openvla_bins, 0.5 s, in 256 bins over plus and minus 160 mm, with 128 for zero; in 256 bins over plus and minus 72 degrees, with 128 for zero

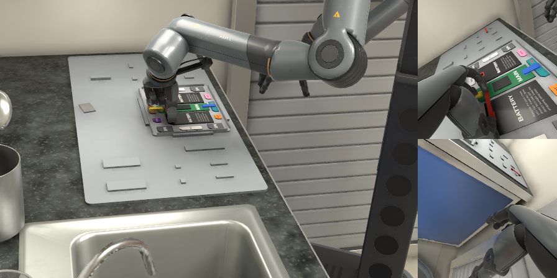R 206 -134 1900, -5 88 48, -99 -12 11, 96, tips 17 -13 122, 29 106 123, 6 107 125, -18 107 121. L -94 -56 1591, 7 86 50, 33 45 -83, 29, tips 16 -15 109, 27 -77 109, 6 -45 64, -14 -42 56. Camera 1546, 5 -88 -48

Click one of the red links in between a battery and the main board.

128 128 128 128 128 128 255 128 128 128 128 128 128 128 128 128 128 128 128 128 124 126 128 128 128 89 127 142 133 129 114 136 128 128 128 128 128 128
